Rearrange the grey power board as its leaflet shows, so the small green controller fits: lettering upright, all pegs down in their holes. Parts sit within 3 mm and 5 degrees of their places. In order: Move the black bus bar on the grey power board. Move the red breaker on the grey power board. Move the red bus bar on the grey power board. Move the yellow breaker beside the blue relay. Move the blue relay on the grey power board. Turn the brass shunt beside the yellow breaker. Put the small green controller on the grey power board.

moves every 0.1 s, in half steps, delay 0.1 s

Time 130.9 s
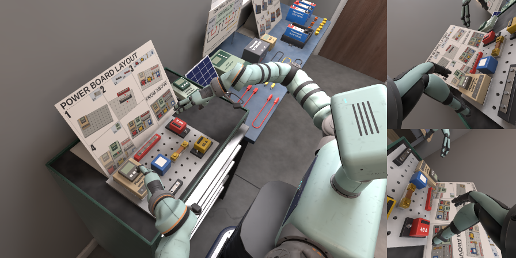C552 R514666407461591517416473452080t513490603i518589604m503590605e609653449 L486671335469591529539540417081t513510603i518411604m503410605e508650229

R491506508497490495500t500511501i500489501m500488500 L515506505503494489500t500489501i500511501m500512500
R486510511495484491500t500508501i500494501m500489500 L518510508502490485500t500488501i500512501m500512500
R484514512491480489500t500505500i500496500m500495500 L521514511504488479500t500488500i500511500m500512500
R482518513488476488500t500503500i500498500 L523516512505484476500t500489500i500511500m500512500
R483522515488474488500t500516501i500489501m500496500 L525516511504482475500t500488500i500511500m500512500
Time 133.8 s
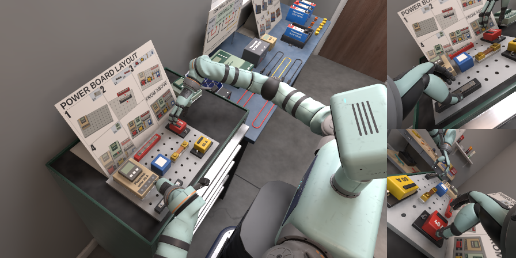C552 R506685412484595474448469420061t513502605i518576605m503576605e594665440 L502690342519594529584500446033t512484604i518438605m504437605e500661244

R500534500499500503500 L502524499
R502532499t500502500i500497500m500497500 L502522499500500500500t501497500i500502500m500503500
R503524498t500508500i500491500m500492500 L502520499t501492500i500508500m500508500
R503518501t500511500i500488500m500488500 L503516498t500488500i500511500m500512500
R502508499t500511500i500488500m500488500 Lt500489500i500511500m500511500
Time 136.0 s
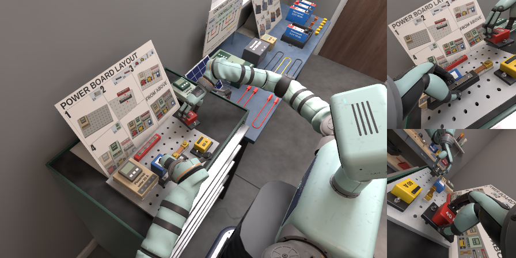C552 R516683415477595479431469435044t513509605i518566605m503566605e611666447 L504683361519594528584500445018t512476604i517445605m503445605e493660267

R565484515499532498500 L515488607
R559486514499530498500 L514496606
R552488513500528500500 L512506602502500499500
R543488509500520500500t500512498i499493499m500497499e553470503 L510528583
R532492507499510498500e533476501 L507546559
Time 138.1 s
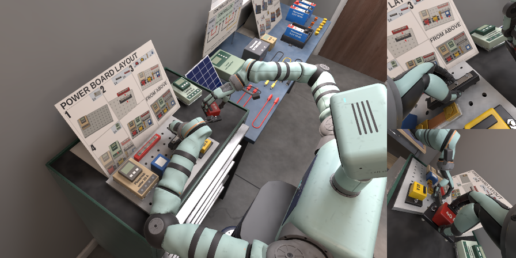C552 R537679421472595488412469463044t513509604i517566605m503566605e639655451 L509694400519594529583500445018t512476604i517445605m503445605e499668304

L501510497
Rt499512499 L501510497
L501508497
L501504497
hold
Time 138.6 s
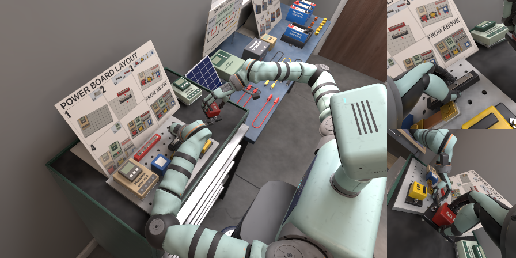C552 R537679421472595488412469463044t512509604i517566605m503566605e639655451 L509697401518594528583501445018t512476604i517445605m503445605e499670304

hold
Lt501495499i500503499m500501500
Lt500501500i500501500m500501500
L502494496i500499500m500499500
Rt502512499 L500490496t500502500i500498500m500498500
L497476495t500502500i500497500m500497500
L493460492t500499500i500501500m500500499
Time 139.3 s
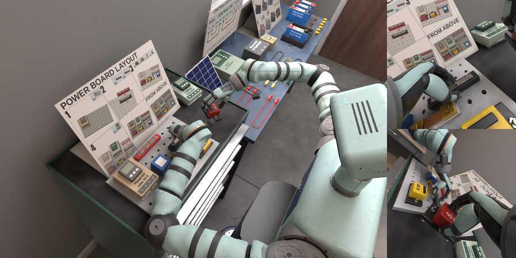C552 R537679421472595488412469463044t512509604i517566605m503566605e639655451 L508697400518594528583500445021t512478604i517444605m503444605e499670304

L471456482504498502500t500504500i500495500m500495500
L445458470507498503500t500505500
R500496496 L426472458508498502500i500495500
L414486453509496504500m500498500
L414498453509496504500
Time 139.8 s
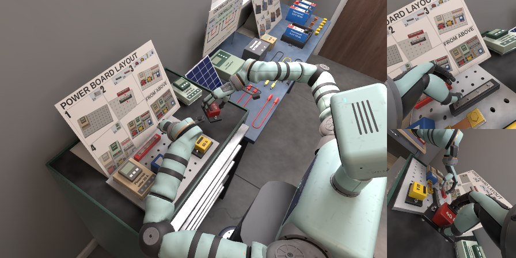C552 R537679421472595488412469463044t512509604i517566605m503566605e639655451 L497687395516593532584504446031t512482604i517439605m503439605e496666296

L424504459508496505500
L446508472
L469512483503498501500
L488508491
L497502495
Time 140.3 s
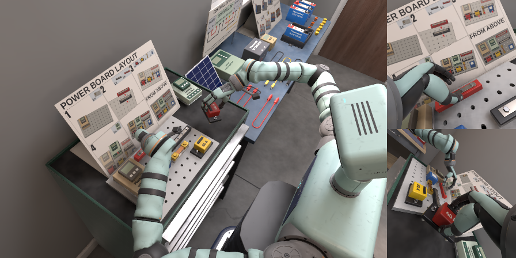C552 R536679421472595488412469463044t512509604i517566605m503566605e639655451 L479689387513592538585509449033t512483604i517438605m503438605e494668285

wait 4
L503496498
hold
L502496499
hold
hold
L502510496501500502500
L502520496
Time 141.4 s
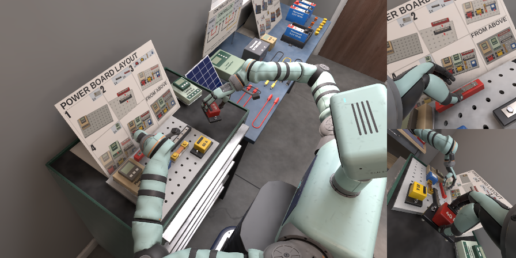C552 R536679421472595488412469463044t512509604i517566605m503566605e639655451 L479690387513592538586509449033t512483604i517438605m503438605e494669285

L501524497
L501524497t501497500i501502500m500502500
L501518497t501492500i501508500m500508500
L501514497t500488500i500511500m500511500
Lt500489500i500511500m500511500
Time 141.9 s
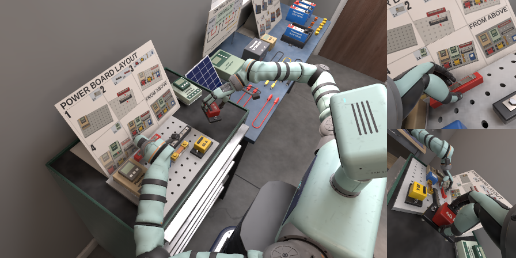C552 R536679421472595488412469463044t512509604i517566605m503566605e639655451 L479697387512591538586510449024t513479604i518443605m503442605e495673284

L503500498t500499500i500499500m500498500
Lt500496498i500501499m500498499
Lt501492497i499504498m501500498
hold
L501498497t500490498i500508498m500505499
hold
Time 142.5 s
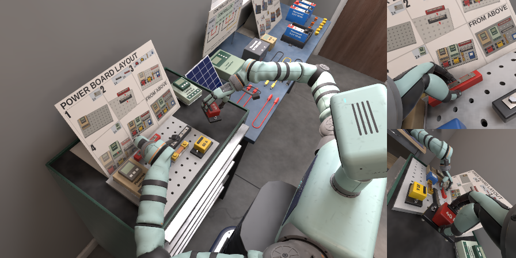C552 R536679421472595488412469463044t512509604i517566605m503566605e639655451 L479698387512591538586510449018t513475604i518445605m504444605e496673284

hold
L501486497i499507498m500503499
L502474499
L504466502
L508466509
L520474525
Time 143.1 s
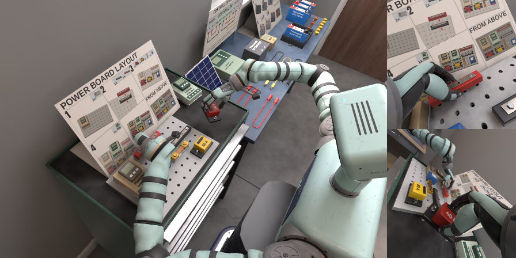C552 R536679421472595488412469463044t512509604i517566605m503566605e639655451 L479693387512592538586510449018t512476605i517446605m503445605e495671285

L533486543
L543492561
L548496569
L544498562
L536500548503500501500
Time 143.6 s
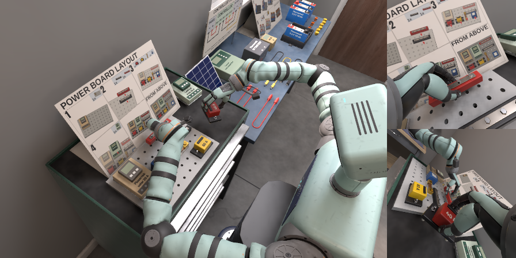C552 R536679421472595488412469463044t512509604i517566605m503566605e639655451 L489691403513592538585510449018t512476605i517446605m503445605e498670299

L523506526
L511510510
L505508501t502490497
hold
hold
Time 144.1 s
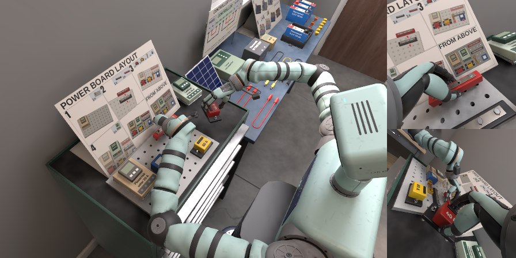C552 R536679421472595488412469463044t512509604i517566605m503566605e639655451 L493693409512591539586510449018t513476604i517446605m503445605e501671306

L501496497
hold
L498498497497502499500
L498500497495502496500
L498502497
L501504497
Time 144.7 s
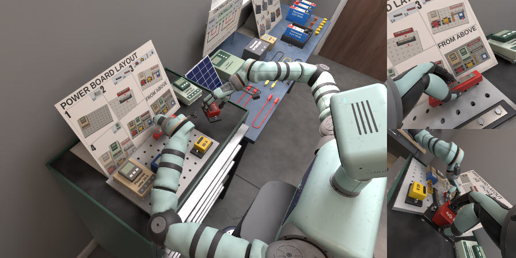C552 R536679421472595488412469463044t512509604i517566605m503566605e639655451 L493694409514592537585508448018t513476604i517446605m503445605e501671307

L502508496
L502510496
L501508497
L500506496
hold
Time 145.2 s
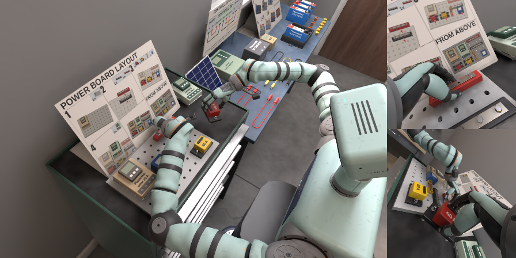C552 R536679421472595488412469463044t512509604i517566605m503566605e639655451 L493697409514592537585508448018t513476604i517446605m503445605e501672306

hold
Lt501492498i500505499m500502500
L501496497t500497500i500502500m500501500
Lt500501500i500499500m500499500
L501492497t500501500i500499500m500499500
L501476495t500502500i500498500m500498500
L499458491t500499500i500501500m500501500
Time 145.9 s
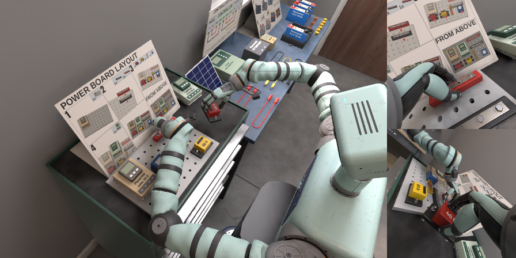C552 R536679421472595488412469463044t512509604i517566605m503566605e639655451 L493697409514592537585508448021t513477605i518444605m503444605e501673306

L495444473499502505500t500502500i500498500m500498500e484468484
R500496493 L491438450499504510500t500508500i500492500m500492500
R493496476501502502500 L484448426498508513500t500514500i500486500m500486500
R482494457501506502500 L479464410498510515500t500517500i500483500m500483500
R470494434500516500500 L478476401499510517500t500518500i500482500m500482500
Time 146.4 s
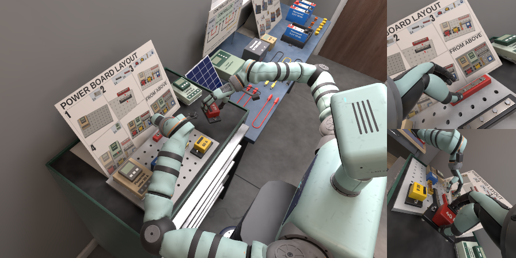C552 R536679420471595488412469464044t512509604i517566605m503566605e638655451 L491684399509593536583513445036t513484605i518436606m503436605e496666298

R462494416499524498500 L477480399497512518500t500516500i500485500m500485500
R458492406500530500500 L476484398497512518500
R458492402501532502500e388526480 L477486399497512518500
R457492400501532502500e373526466 L477486399495510519500
R455490401500534500500 L480484400495510519500
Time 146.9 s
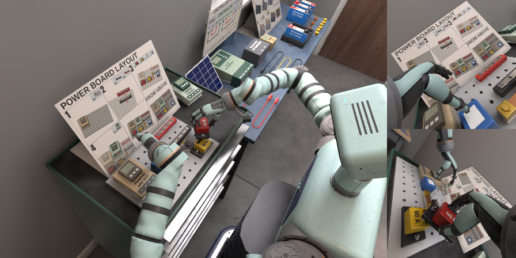C552 R525679398470595495406469485044t513509604i517566605m503566605e616658450 L483679372496594534573526437077t513505605i518416606m503416606e493664270

R455490401501534502500 L480484400495512519500
R458492402501532502500 L477486399494512517500
R458492402500532500500 L478486401494510517500
R458492402500532500500 L478484401494510517500
R459492403501532502500 L479486403494510517500
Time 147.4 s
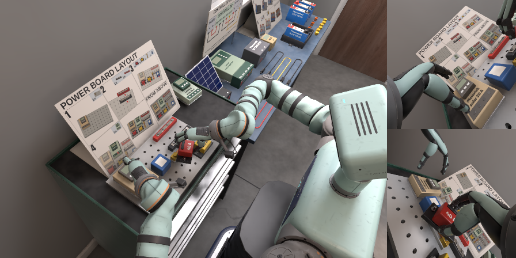C552 R511677372470595504406470515044t513509604i517566605m503566605e581658432 L476676344482593532560536429077t513506605i518416606m503416606e501655240

R459494403501532502500 L482486404494510517500
R458504406501532502500 L483486410493510516500
R461516411500532500500 L483486421494508513500
R470534430500528500500 L490486443498506508500
R480548451501522502500 L495490464
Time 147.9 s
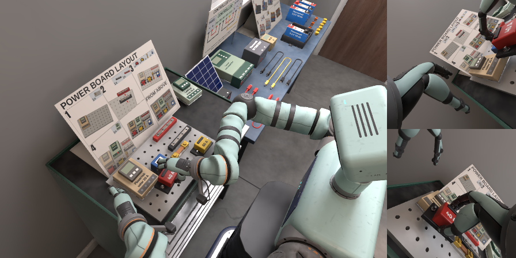C552 R498679346473595514415470543044t513509604i517566605m503566605e559653399 L469672319470591529548541422077t513506605i518416606m503416606e520630221

R492546475501512502500 L499494482
R499536491500504500500e498506480
R502518499e499496494
Re501498497
hold
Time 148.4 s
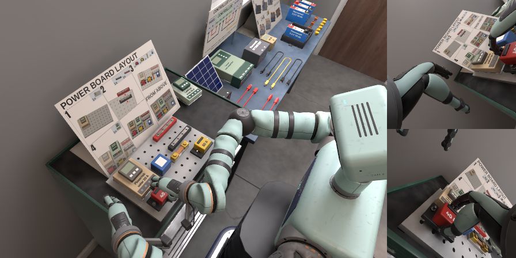C552 R495690339474595517420469552044t513509604i517566605m503566605e557656388 L468671314470591530546541421077t513506605i518416606m503416606e525620221

hold
hold
hold
R505498504 L504498502
R508498505 L507498503
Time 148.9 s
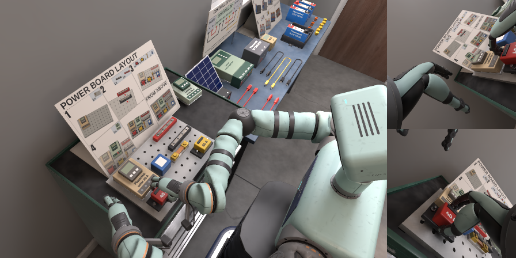C552 R495690339474595517420469551044t513509604i517566605m503566605e557656388 L468672314470591529546541421077t513506605i518416606m503416606e525620221

R507496503
hold
hold
R502500503497500499500
R500504504495500499500
R502508503
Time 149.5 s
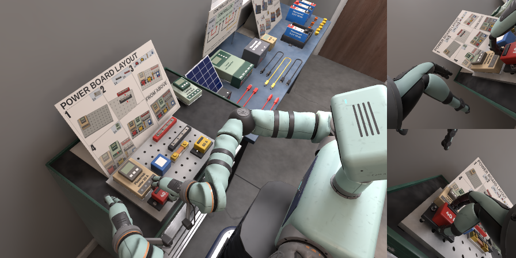C552 R495690340474595516420470552044t513509604i517566605m503566605e557657389 L468672314470591529546541421077t513506605i518416606m503416606e525621221

R504510502
R504510500498500501500
R503508498
R503504501
hold
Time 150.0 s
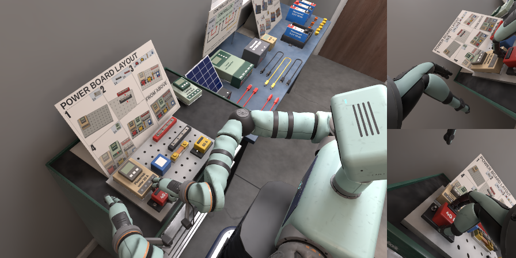C552 R495694340475596514420471552044t513509604i517566605m503566605e557659389 L468672314470591529546541421077t513506605i518416606m503416606e525621221

hold
Rt500509500i500495500m500497500
R503496501t500503500i500498500m500499500
R503494501t500499500i500501500m500501500
R504490500t500499500i500501500
R505476501t500499500i500502500m500502500
R506460506i500501500m500501500
